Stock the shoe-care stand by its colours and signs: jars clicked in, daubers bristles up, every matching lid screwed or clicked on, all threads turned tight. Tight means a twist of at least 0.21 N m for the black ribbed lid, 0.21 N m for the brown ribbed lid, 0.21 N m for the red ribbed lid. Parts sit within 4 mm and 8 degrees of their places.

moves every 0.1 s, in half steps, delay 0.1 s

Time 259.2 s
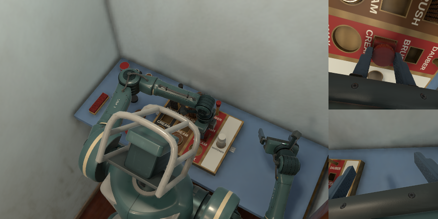C558 R588812415504555584597520483110e567831315 L521830427500600499566501575039e450769453

L501504502500604500500
L501504502500606500500
L500504500500606500500e498494501
L500504500500606500500
L501504502500606500500
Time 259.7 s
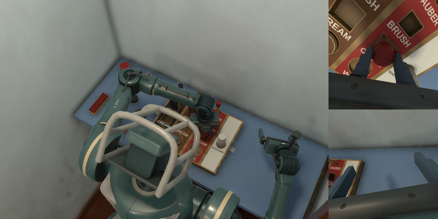C558 R588813415504555584597520483110e567831315 L521830427500600499599500485039e450767453

L501504502500604500500
L500504500500604500500
L500504500500606500500e500498500
L500504500500606500500
L500504500500602500500
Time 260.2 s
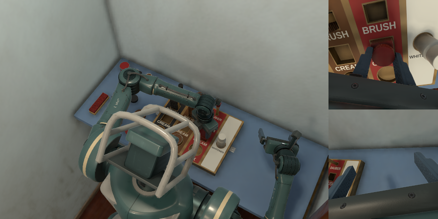C558 R588812415504555584597520483110e567831315 L521830427500600499541499409039e450767453

L500504500500588500500
L500504500500568500515e500496500
L500504500500538500500
L500502500500512500500
hold
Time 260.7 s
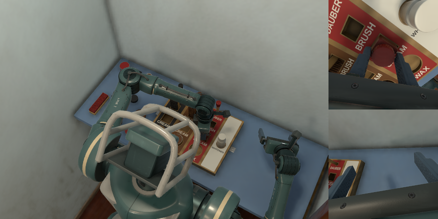C558 R588812415504555584597520483110e567830315 L521831427500600499481499402053e450767453

hold
hold
L500500500500472500500
L501500502500442500500
L501500502500418500500
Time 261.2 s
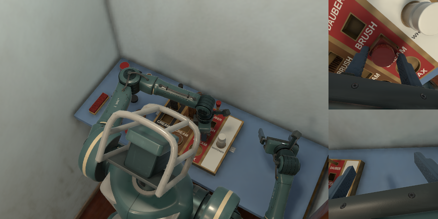C558 R588812415504555584597520483110e567830315 L521831427500600499502499400054e450767453

L500500500500402500500e498496501
L500500500500394500500
L500500500500392500500
L500500500500392500500
L498500501500394500500e500500500
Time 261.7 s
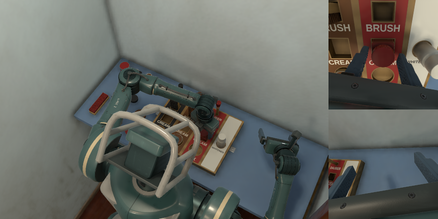C558 R588812415504555584597520483110e567831315 L521831427500600499585499447054e450768453

L500500500500392500500
L500500500500392500500
L500500500500394500500e500500500
L500500500500392500500
L500500500500392500500
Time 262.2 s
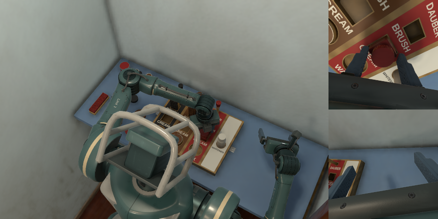C558 R588812415504555584597520483110e567831315 L521830427501600499594500535054e450768453

L499500498500392500500e500500500
L500500500500392500500
L500500500500392500500
L500500500500392500500
L499500498500394500500e500500500
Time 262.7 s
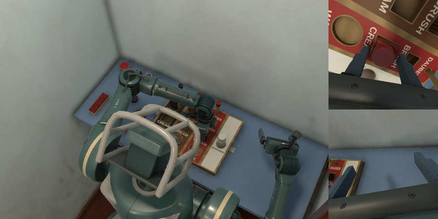C558 R588812415504555584597520483110e567831315 L521830427500600499508501600054e450770453

L499500498500394500500
L500500500500392500500
L500500500500390500500e500502500
L500500500500392500500
L502498499500394500500
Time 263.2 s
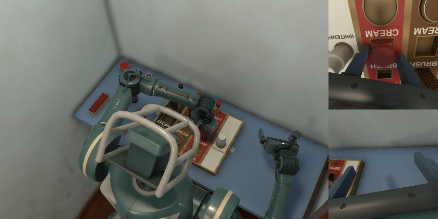C558 R588812415504555584597520483110e567831315 L521830427499600499419500559054e450770453

L500500500499396498500
L500500500500410500500e500502500
L500500500500430500500
L500500500500462500500
L500500500500488500500
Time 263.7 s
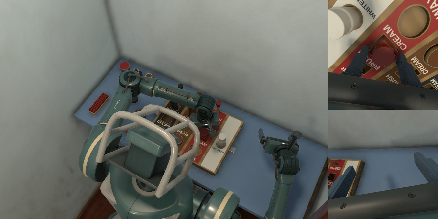C558 R588812415504555584597520483110e567831315 L521830427500600499400500490054e450771453

L500500500
L500500500500500500483
hold
hold
hold
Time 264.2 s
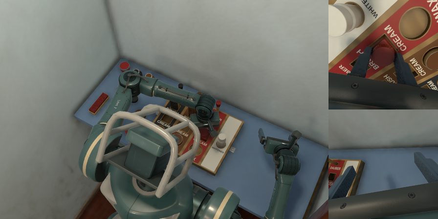C558 R588812415504555584597520483110e567831315 L521830427500600499401500489040e450771453

hold
hold
L500500500500528500500
L500500500500558500500
L500502500500580500500e498492501
L500502500500596500500
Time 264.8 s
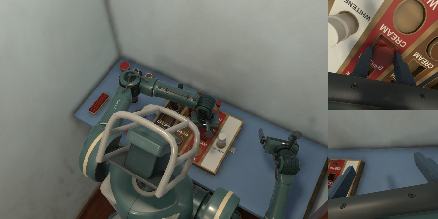C558 R588812415504555584597520483110e567831315 L521830427500600499404500527039e450771453

L500502500500606500500
L500502500500608500500
L500502500500606500500
L498502501500606500500e498494501
L498502501500606500500
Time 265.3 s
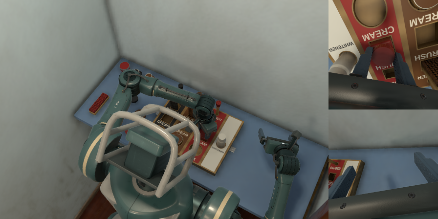C558 R588812415504555584597520483110e567831315 L521830427500600499462501592039e450770453

L500502500500606500500
L500502500500606500500e498494501
L500502500500606500500
L501502502500606500500
L501502502500606500500
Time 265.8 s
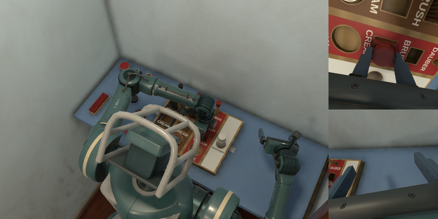C558 R588812415504555584597520483110e567831315 L521831427500600499565500576039e450769453

L501502502500606500500e498492501
L501502502500608500500
L500502500500610500500
L500502500502606499507
L502502499500592500500
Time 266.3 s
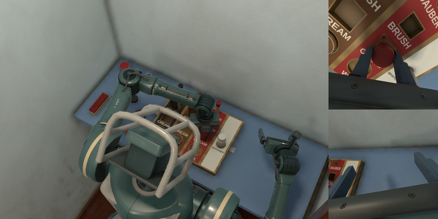C558 R588812415504555584597520483110e567831315 L521831427500600499599500489040e450768453

L500502500500574500500
L500502500500544500500
L499502498500518500500
hold
hold
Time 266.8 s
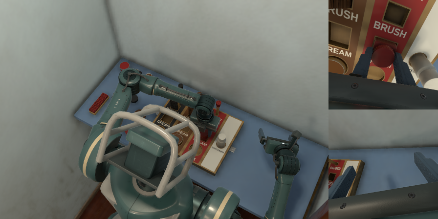C558 R588812415504555584597520483110e567831315 L521831427500600499590499456039e450768453

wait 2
L499502498500522500500e498490501
L499502498500542500500
L500502500500560500500
L500500500500572500500
L500500500499564498500
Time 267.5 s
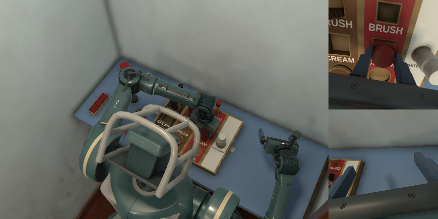C558 R588812415504555584597520483110e567831315 L521831427500600499571499429040e450767453

L500500500500552500500
L500500500500530500500
L500500500500514500500
hold
hold
